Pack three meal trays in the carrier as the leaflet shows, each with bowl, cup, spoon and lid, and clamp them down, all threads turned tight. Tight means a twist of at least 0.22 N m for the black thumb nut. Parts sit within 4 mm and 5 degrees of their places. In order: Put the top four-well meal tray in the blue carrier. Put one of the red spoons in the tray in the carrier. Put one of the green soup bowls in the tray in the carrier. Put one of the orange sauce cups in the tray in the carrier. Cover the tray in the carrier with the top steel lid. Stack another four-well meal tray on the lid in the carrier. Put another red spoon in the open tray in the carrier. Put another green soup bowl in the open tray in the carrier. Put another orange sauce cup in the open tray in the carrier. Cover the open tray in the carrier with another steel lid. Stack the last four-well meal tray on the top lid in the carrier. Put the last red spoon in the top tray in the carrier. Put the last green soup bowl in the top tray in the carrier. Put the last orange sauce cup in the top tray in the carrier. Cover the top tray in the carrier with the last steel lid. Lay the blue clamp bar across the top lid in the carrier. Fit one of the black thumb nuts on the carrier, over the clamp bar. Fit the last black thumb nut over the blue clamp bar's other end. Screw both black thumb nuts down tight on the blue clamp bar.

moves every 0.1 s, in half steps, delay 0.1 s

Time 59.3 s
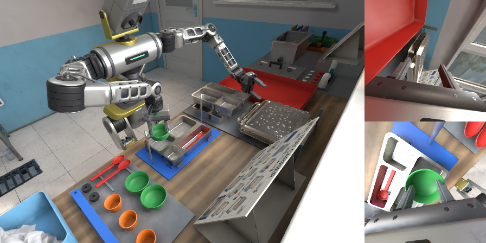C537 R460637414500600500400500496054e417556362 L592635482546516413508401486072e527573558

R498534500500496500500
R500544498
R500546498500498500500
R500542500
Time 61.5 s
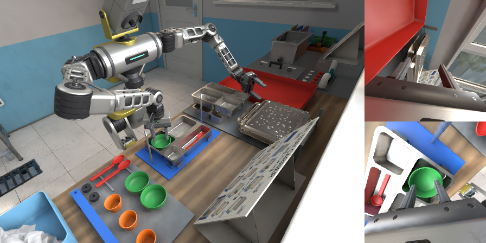C537 R461643413500600500400500493044e418559362 L592635482546516413508401486072e527573558

R566480442
R577488431500502500468
R580492423
R577496419e521504509
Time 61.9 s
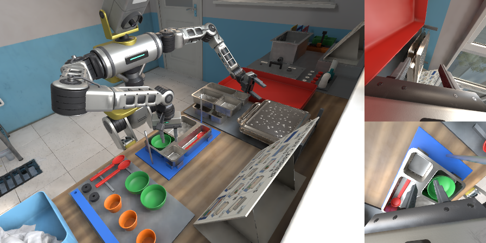C537 R474639401500600500400500494027e419558362 L592635482546516413508401486072e527573558

R569496414
R564496409
R552496404
R541494396
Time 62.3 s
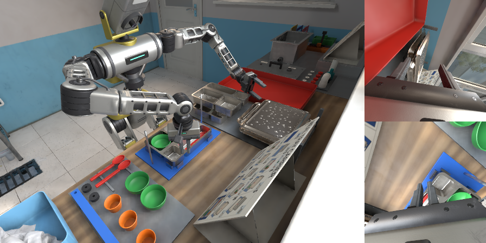C537 R489638383500600501400500495012e423560364 L592635482546516413508401486072e527573558

R524494392
R506494390
R485496391498502500500
R469494393
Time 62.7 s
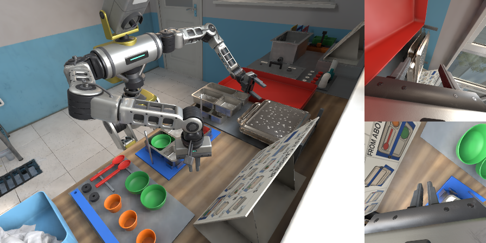C537 R495637360500600501400500495012e425564365 L592635482546516413508401486072e527573558

R452494399
R439496406
R430496413
R426496418e456494484
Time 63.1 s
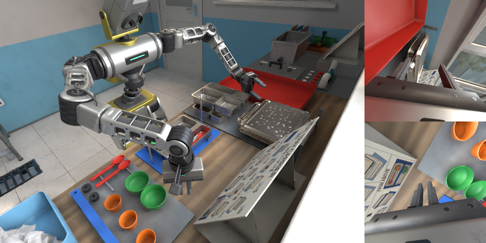C537 R483635335500600500400500495012e416566361 L592635482546516413508401486072e527573558

R421498424
R418500429500502500500
R421510436
R434518447
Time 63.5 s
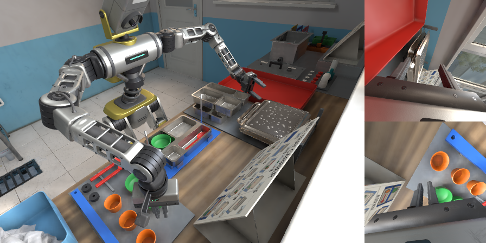C537 R466635319500600500400500496012e406566358 L592635482546516413508401486072e527573558

R458524468
R482524486
R495516495
hold
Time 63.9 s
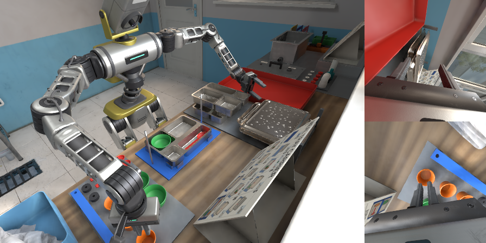C537 R458640313500600500400500496012e404569358 L592635482546516413508401486072e527573558

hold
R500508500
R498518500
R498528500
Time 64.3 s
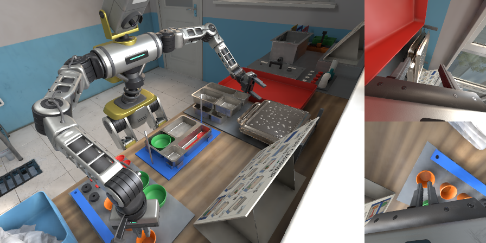C537 R458642313500600500400500496012e404570358 L592635482546516413508401486072e527573558

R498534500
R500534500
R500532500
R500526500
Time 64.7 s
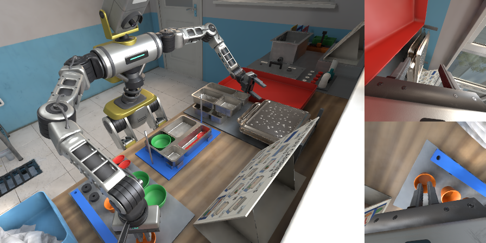C537 R457649313500600500400500496012e405573358 L592635482546516413508401486072e527573558

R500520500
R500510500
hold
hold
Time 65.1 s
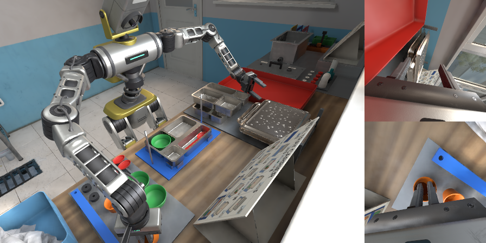C537 R458651313501600500400501496013e406575358 L592635482546516413508401486072e527572558

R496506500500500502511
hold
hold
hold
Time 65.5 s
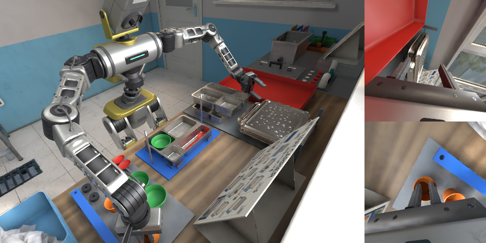C537 R458651313501600500400501496019e406575358 L592635482546516413508401486072e527573558

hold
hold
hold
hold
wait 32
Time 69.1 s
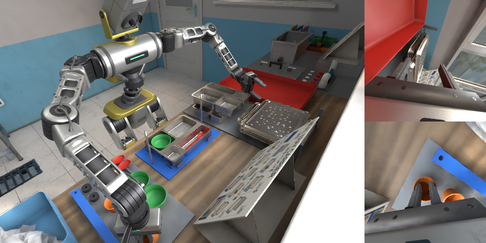C537 R458651313500600500400500496019e406575358 L592635482546516413508401486072e527573558

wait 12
R498494500
R498480502
R501458510
R507444527
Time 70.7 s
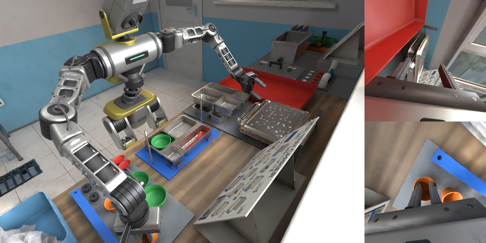C537 R457647314500600500400500496019e404572358 L592635482546516413508401486072e527573558

R513446556
R518456585
R520466599e472464498
R521474603
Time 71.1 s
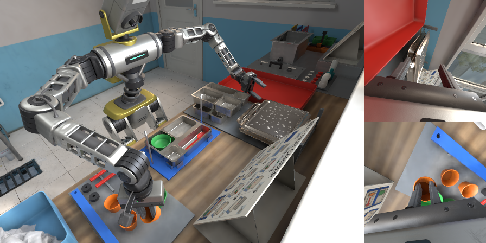C537 R461637330500600499400500496019e397564357 L592635482546516413508401486072e527573558

R523480608
R523484608
R525488608
R525492608
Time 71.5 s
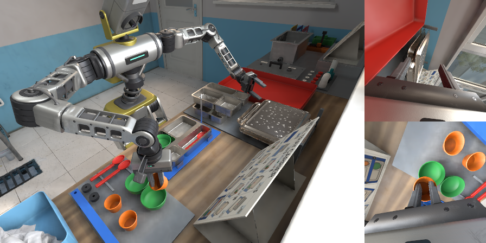C537 R465634350500600499400500496019e396561357 L592635482546516413508401486072e527573558

R523496608e528488503
R523496608e539482507
R523496608
R523496604
